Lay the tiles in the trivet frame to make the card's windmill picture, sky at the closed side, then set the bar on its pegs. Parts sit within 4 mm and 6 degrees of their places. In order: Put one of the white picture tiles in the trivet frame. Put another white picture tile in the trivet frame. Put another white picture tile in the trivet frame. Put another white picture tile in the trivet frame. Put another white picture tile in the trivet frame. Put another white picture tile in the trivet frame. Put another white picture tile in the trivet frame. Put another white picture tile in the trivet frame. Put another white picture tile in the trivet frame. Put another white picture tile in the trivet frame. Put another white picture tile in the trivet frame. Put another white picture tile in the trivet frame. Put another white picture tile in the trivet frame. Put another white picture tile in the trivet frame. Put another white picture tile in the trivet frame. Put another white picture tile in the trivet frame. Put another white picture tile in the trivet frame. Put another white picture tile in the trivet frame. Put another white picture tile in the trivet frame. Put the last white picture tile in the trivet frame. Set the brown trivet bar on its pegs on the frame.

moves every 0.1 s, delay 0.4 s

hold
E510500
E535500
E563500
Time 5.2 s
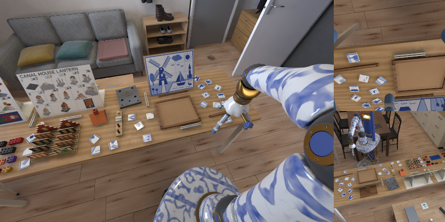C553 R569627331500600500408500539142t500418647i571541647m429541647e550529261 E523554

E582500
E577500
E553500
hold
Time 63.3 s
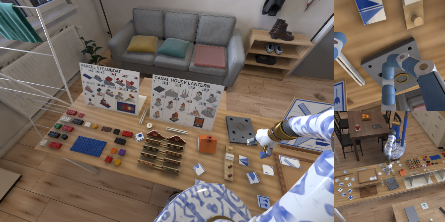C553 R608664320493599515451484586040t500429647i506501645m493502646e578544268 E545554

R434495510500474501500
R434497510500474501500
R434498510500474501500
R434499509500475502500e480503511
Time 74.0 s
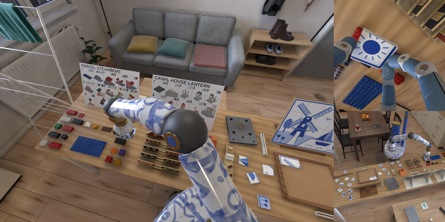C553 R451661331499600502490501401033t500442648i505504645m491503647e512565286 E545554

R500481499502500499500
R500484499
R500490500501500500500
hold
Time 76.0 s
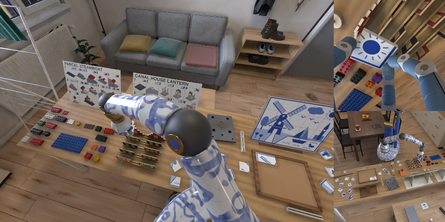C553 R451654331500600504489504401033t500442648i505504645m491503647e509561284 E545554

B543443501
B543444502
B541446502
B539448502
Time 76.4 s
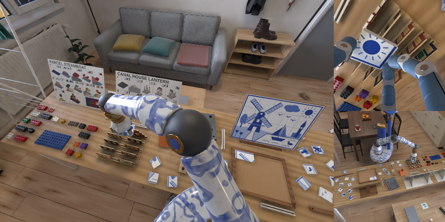C553 R451654331500600504489504401033t500442648i505504645m491503647e509561285 E545554

B536451501
B533455501
B530460501
B526465501
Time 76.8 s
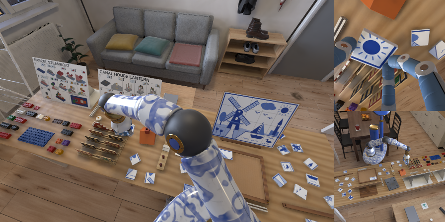C553 R451654331500600504489504401033t500442648i505504645m491503647e509561284 E545554

B522471501
B517477500
B513484500
B507490500
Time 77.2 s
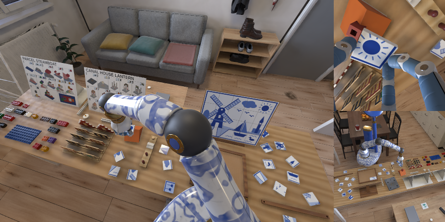C553 R451654331500600504489504401033t500442648i505504645m491503647e510561284 E545554

hold
hold
hold
hold
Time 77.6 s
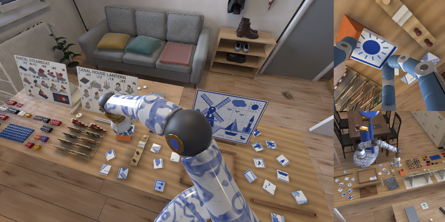C553 R451654331500600504489504401033t500442648i505504645m491503647e512561284 E545554

hold
hold
R511503498500504500500
R524506495500510500500
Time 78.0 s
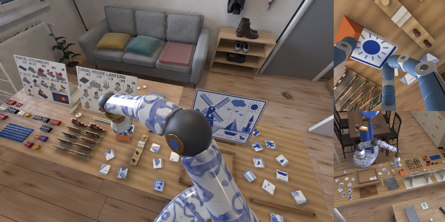C553 R451654331500600504489504401033t500442648i505504645m491503647e513561284 E545554

R540507493500520500500
R552509491500529500500
R560509489499536500500
R564507487499541500500
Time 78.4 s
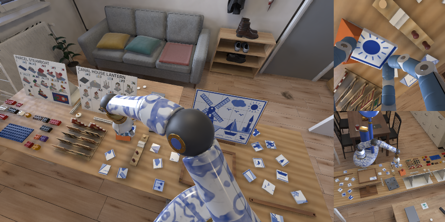C553 R456655330501600504483504402033t500442648i505504645m491503647e515558283 E545554

R565506487499545500500
R564505488499547500500
R563505489499548500500
R561505489500549500500e513487484
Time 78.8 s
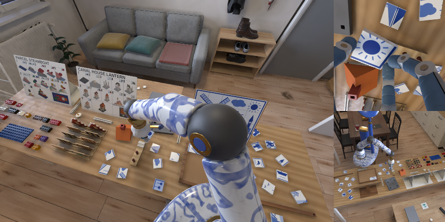C553 R480659325502600503437503422033t500442648i505504645m491503647e525548277 E545554

R559504489500549500500e512489485
R559504489499548500500e513491489
R559505489499548500500
R559505489500548500500
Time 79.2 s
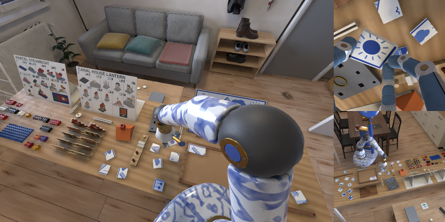C553 R507662320502600501402502482033t500442648i505504645m491503647e533540269 E545554

R560505489500548499500
R561506488500548500500
R563508488500548500500
R564510488500547500500
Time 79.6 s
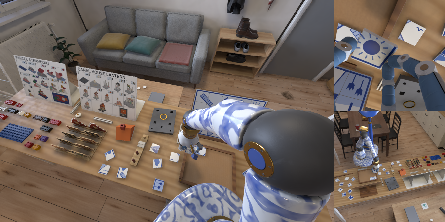C553 R532664315501600500415501552033t500442648i505504645m491503647e540537265 E545554

R563513488500544499500
R561517488499540499500
R552524490500533499500
R539530493500526499500
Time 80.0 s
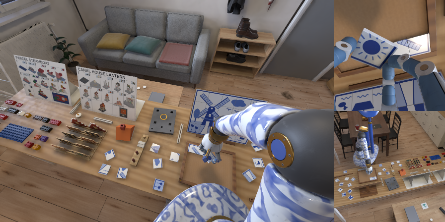C553 R555666310500600499462501592033t500442648i505504645m491503647e546537265 E545554

R524528498500516499500
R513521502500508500500e510515518
R505511502
hold
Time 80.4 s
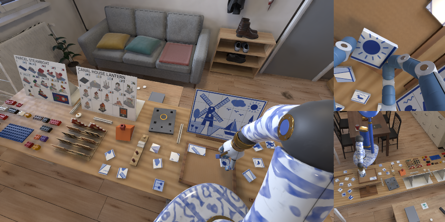C553 R579675305499600499516501599033t500442648i505504645m491503647e555541272 E545554

hold
hold
hold
R504501502503499495500
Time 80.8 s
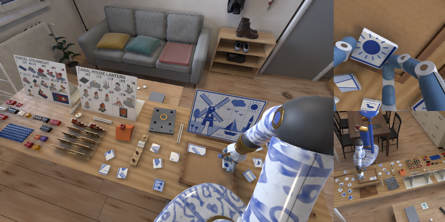C553 R584683305499600499527502596033t500442648i505504645m491503647e561547279 E545554

R508502504505498491500
R506503506505499491500
R503505508504500493500
R502507508502500496500
R501507507
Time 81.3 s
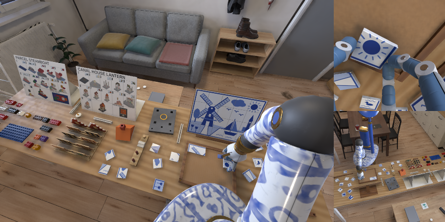C553 R586683306506600502526496597033t500442648i505504645m491503647e560547280 E545554

R501506504
R502505502
R503503500
R503502499
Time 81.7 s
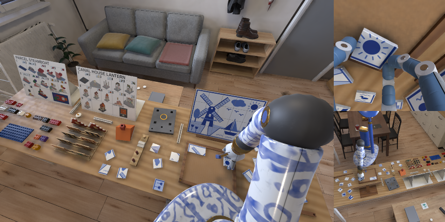C553 R587686309512599506525491596033t500442648i505504645m491503647e558548282 E545554

R502503499
hold
R502503500t500502500
Rt500501500
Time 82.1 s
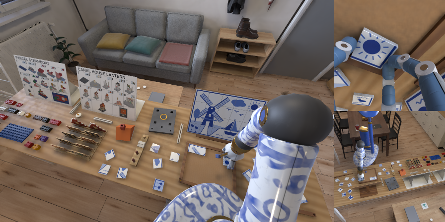C553 R588687310512599506525491596033t500443648i505504645m491503647e559550284 E545554

hold
R501503499
hold
R500500500500500500500t500501500
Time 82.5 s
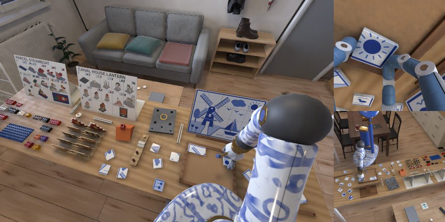C553 R588688310512599505526492596033t500443648i505504645m491503647e559551284 E545554

hold
hold
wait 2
Rt500495500i499498499m503500499
Rt500494499i497497498m505499498
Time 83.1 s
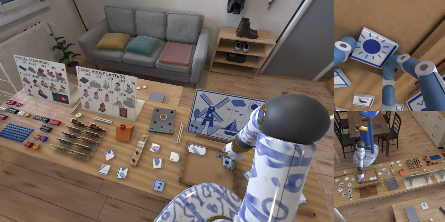C553 R588688310512599504526493596033t500442648i505503645m491503647e558551284 E545554

Rt500494499
Rt500494499
Rm505499498
hold
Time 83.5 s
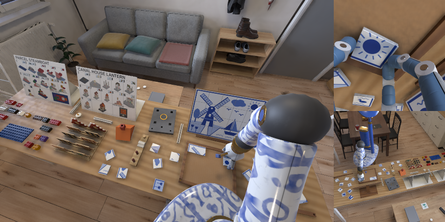C553 R588688310512599504526493596033t500441648i505503645m491503647e559551284 E545554

Rt500498500
Rt500498500i496499498
Rt500498500
Rt500498500
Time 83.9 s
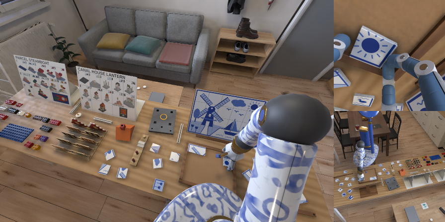C553 R588688310512599505526492596037t500433647i505502645m493502647e559551284 E545554

Rt500498500
hold
R501500500500500501500
R501499500502499506500
R502497501504499509500
R502495504506499506500
R501494507507499502500
R502495510505500500500
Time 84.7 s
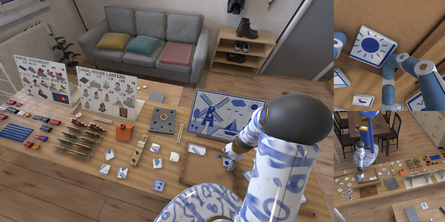C553 R588688310510599505526493596040t500429647i505502645m493502647e559551284 E545554

R505498513
R504500514501500500500
R504500513
R504499510t500499500
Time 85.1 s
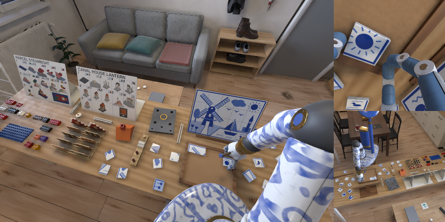C553 R589686313504599513525486596040t500429647i505502645m493502647e570548278 E545554

R502500506t500498500
R501500503t500499500
hold
Rt500502500
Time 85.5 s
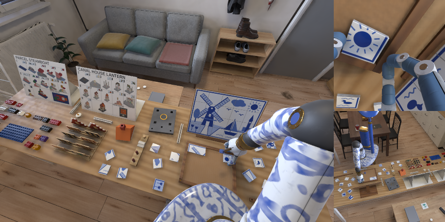C553 R591686318503599515525485596040t500429647i505502645m493502647e571550280 E545554

Rt500503500
R500500499t500503500
R499499497t500503500
R497498494t500502501
R491491494500498500500
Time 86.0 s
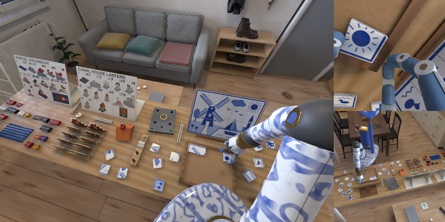C553 R591686319504599515525485596041t500427646i505502645m493502647e570550280 E545554

R482483495499495500500t500499500
R466479493499491500500
R452479491499488500500
R441484489498485500500
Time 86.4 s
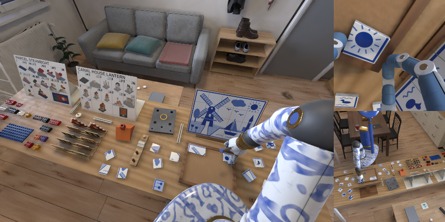C553 R590685318504599515525485596039t500430647i505502645m493502647e569548278 E545554

R436490488498482500500
R434495488498480500500
R434497488497479501500
R433498488497478501500
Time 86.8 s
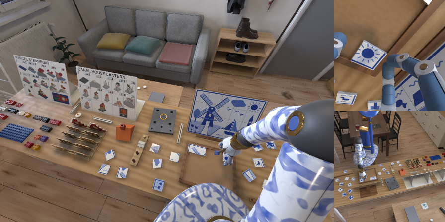C553 R574676315502599514511486598040t500429647i505502645m493502647e556541272 E545554

R433498488498477500500
R433498488498476500500
R433499488498476500500
R434499488498476499500e467504492
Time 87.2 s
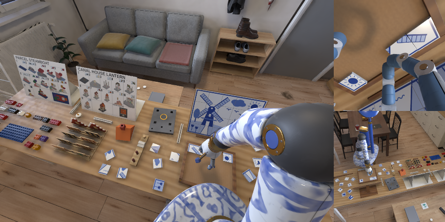C553 R546674309498599511481489598040t500429647i505502645m493502647e542538268 E545554

R433499487498475499500e467506492
R433500487498475499500e469508494
R434501488498476499500e470510496
R434501488498477499500e470512497
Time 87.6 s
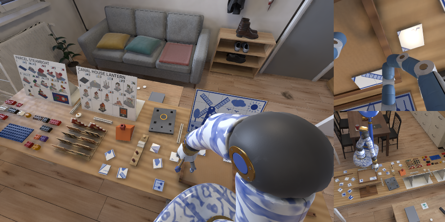C553 R521674305497600508453492588040t500429647i505502645m493502647e532539265 E545554

R433502487498477499500
R433502488499478499500
R433503488499479499500
R434505488500481500500
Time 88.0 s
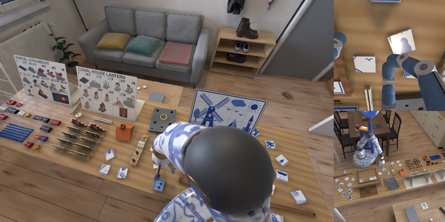C553 R489674299498600503421497562040t500429647i505502645m493502647e514543262 E545554

R436508488500483500500
R444514489500485500500
R455521491500488500500
R472522495500493500500
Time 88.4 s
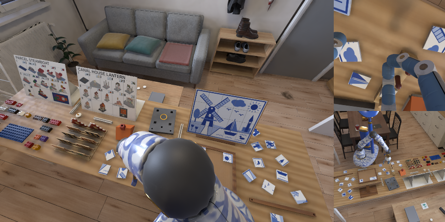C553 R463675295500600501407500537040t500429647i505502645m493502647e503549262 E545554

R485519498500497501500e489519507
R495512500500499501500e497509507
hold
hold
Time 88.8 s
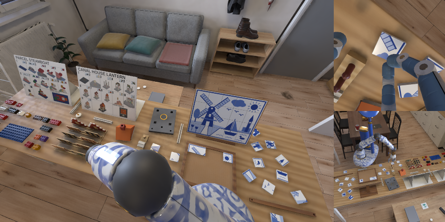C553 R438682290502600500401502514040t500429647i505502645m493502647e488565262 E545554

hold
R498502504
R495506507500499500500
R495507507
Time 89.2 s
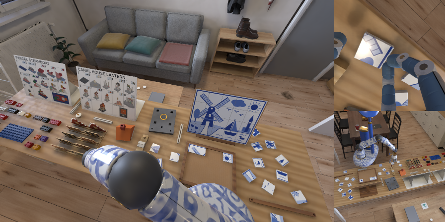C553 R435687290501600500401501512040t500429647i505502645m493502647e487567264 E545554

R497507505
R498508503
R500510501
R500508500
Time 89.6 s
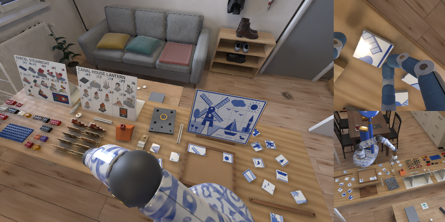C553 R434688291501600500401501512040t500429647i505502645m493502647e487569265 E545554

R500504500
hold
Rm505500498
Rm503500499
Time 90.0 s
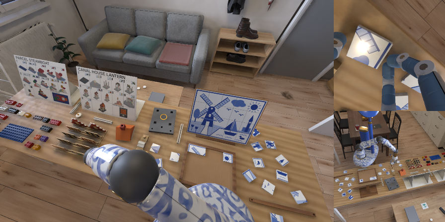C553 R434692293501600500401501511040t500429647i505502645m493502647e485572266 E545554

hold
Rt500507501
hold
Rt500507501
Rt500507501m502500499
Rt500507501
Rt500507500
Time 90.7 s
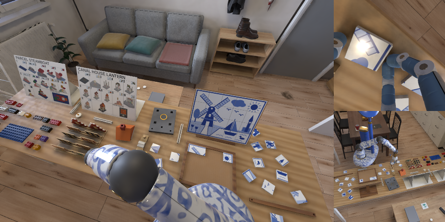C553 R433692293501600500401501512037t500433647i506501645m493502646e485573267 E545554

Rt500507500
Rt500507500
R500501500
Rt500506501
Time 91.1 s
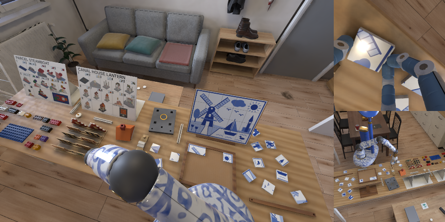C553 R433692293501600500401501512034t500439648i505502645m493502646e485573267 E545554

hold
Rm501499500
hold
R500499500
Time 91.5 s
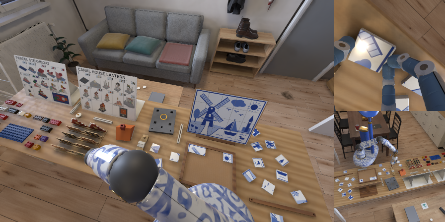C553 R433692293501600500401501512033t500440648i505502645m493503646e485573267 E545554

R503491501
R509480502500502500500m502499499
R522469503500507500500
R535464506500512500500
R549470508500517500500
